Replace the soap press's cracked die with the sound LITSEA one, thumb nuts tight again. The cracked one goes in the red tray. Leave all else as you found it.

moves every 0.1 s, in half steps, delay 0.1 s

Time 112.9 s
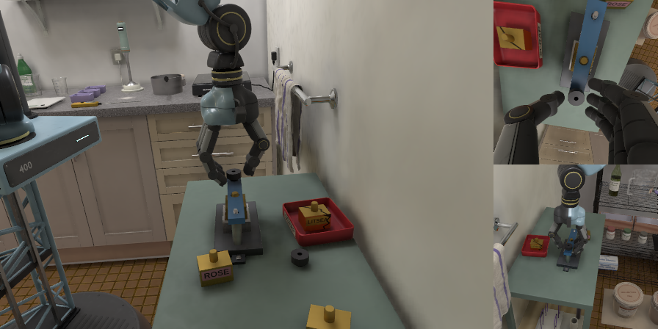C522 R490573422500600500402500480040t500467676i530530678m500530678r470530678e400436393

Rt500502500i500498500m500499500r500498500e499504491
Rt500505500i500495500m500496500r500495500
R500500500t500505500i500495500r500495500e499512479
R501498502t500505500i500495500m500496500r500495500e501514478
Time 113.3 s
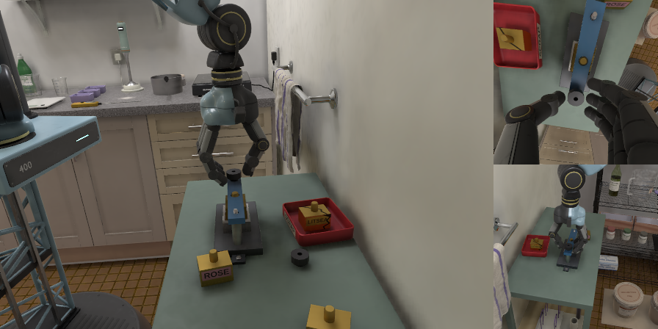C522 R490573422500600500402500480035t500470676i530528678m500528678r470528678e400437392

Rt500505500i500496500m500496500r500496500e499514477
R500500500500504500500m500496500r500497500e500512481
R500500500500514500500t500504498i500498499m500499499r500498499e498512482
R500500500500528500500t500508497i500496499m500496499r500497499
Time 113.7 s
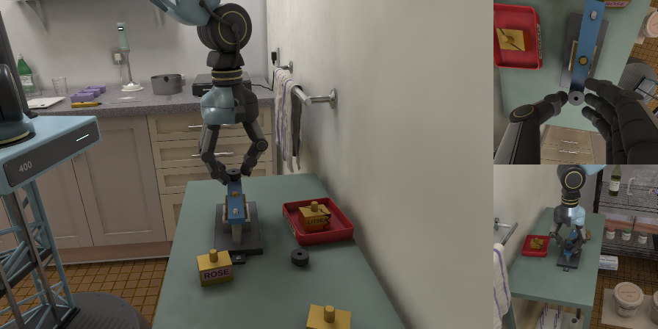C522 R490572422500600499402500482028t500474676i530523678m500526678r470523678e400439388

R500500500500558500500t500511496i500495498m500495498r500496498
R500500500500586500500r500496499
R499500498500602500500m500494498
R497500499500606500500t500510497i500498500m500492499r500497500
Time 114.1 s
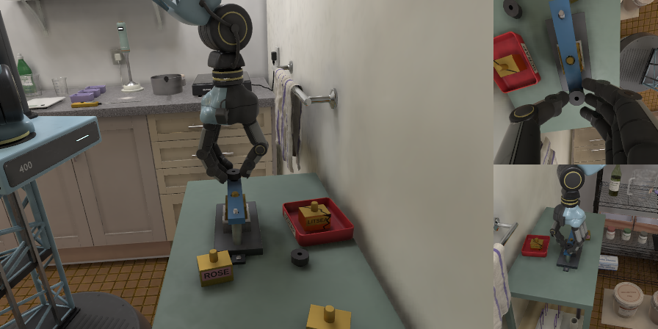C522 R490573422500600500403500526026t500476675i530519676m500526678r470519676e400437391

R497498499500608500500t500509497
R498498501500608500500t500508498m500493499r500499500
R498500501500608500500t500507498i500501500r500501500
R498500501500608500500t500505499m500495499r500502501
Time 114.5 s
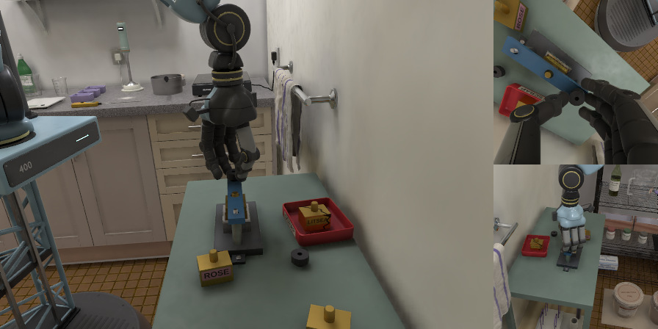C522 R490573422500600500447500585026t500476675i530517676m500526678r470517676e401432402

R498500501500606500500t500503499i500502501m500496499r500503501
R498500501500602500500i500502501
R498500501498602501500t500503499i500502501
R498500501498602501500t500503499e505490537
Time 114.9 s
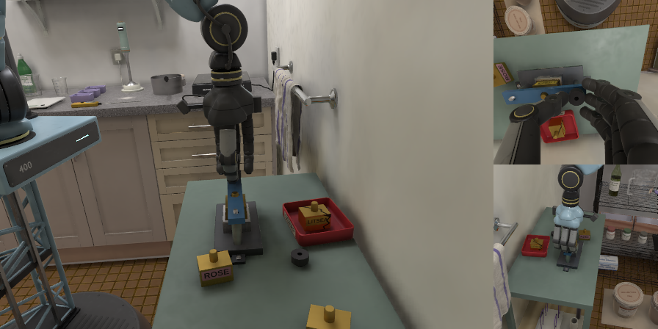C522 R490573422500600500526500597027t500475675i530520677m500526678r470520677e403428415

R499500503500602500500r500501500
R498500501500600500500t500504499
R498500501500600500500
R499500503500600500500t500505499i500499500m500496499r500499500
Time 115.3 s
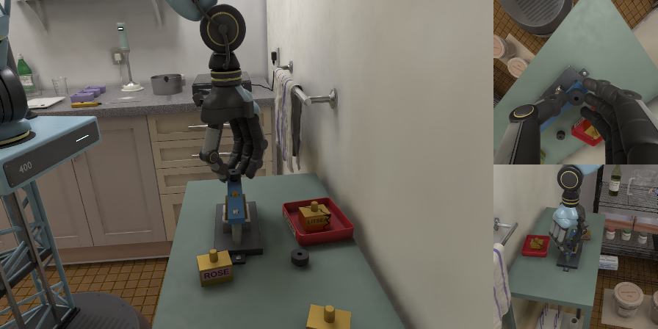C522 R489573422500600500577500563027t500475676i530520677m500526678r470521677e403426420

R500500500500602500500t500506499m500495499
R501500502500602500500
R501500502500602500500t500504499m500496499
R501500502500600500500t500503499i500501500r500501500
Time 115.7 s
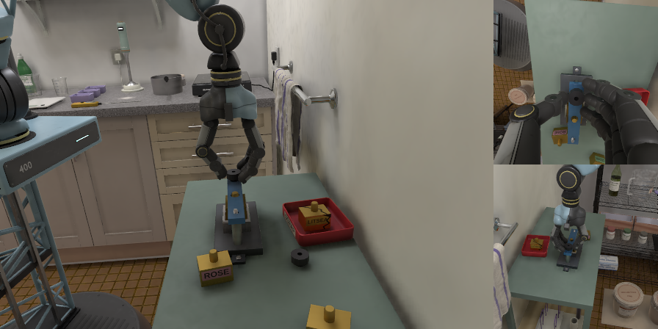C522 R489573422500600500600500497027t500475676i530519677m500525678r470520677e404425427

R501502502498600501500m500497499
R501502502498600501500t500502499i500502500
R501500502500602500500
R500500500500602500500m500496499
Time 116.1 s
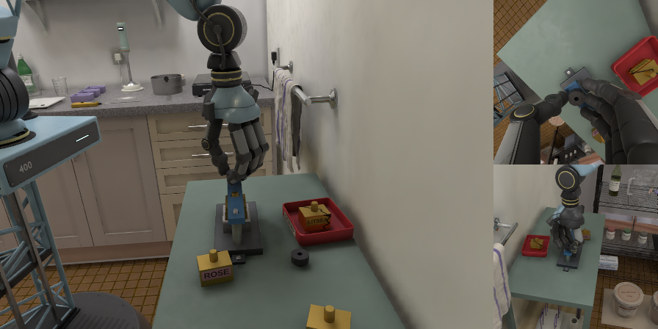C522 R489573423500600500574500433027t500475676i530521677m500526678r470521677e406424435

R500502500500602500500t500504499i500499500
R501502502500600500500t500506499i500498500m500495499r500499500
R500500500500600500500
R502500499498600501500e509502525
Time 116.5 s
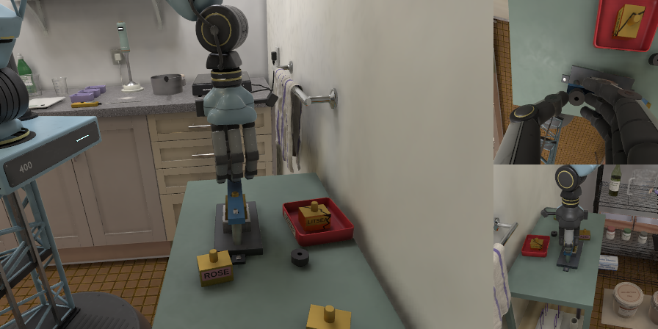C522 R490573423500600501513500401027t500476676i530520677m500526678r470520677e407424441

R502502499498602501500t500504499
R502502499500602500500t500502499i500501500m500496499r500501500
R499502498500600500500t500501499
R499502498500600500500i500502500m500497499
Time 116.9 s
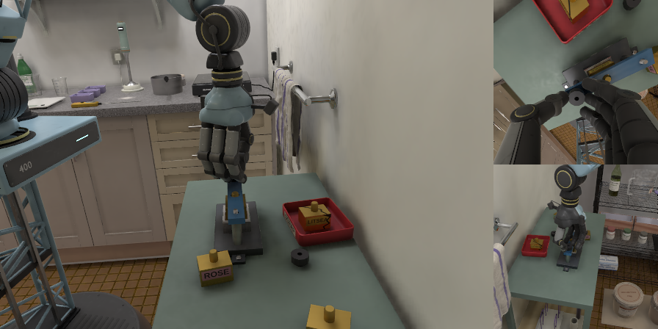C522 R490573423500600500445501417027t500475676i530520677m500526678r470520677e409425447

R500502500500584500500
R500500500500556500500t500504499i500500501m500496499
R500500500498530501500t500506499i500498500m500495499r500499500
Rt500507498r500498499
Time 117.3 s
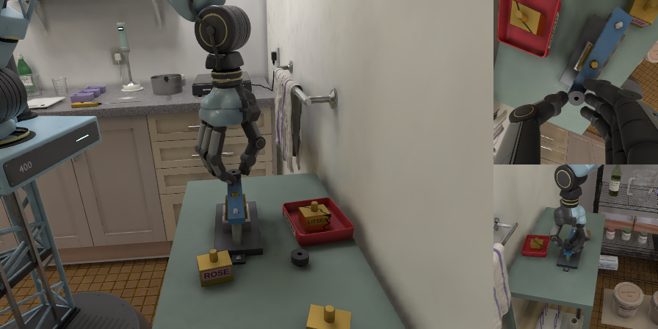C522 R490573423500600501411501454027t500475676i530521678m500525678r470521677e410425452

R500500500500502500500i500498499m500495499r500498500
Rt500505499r500499500
Rt500504499i500501500m500496499
Rt500502499i500501500m500497499r500501500
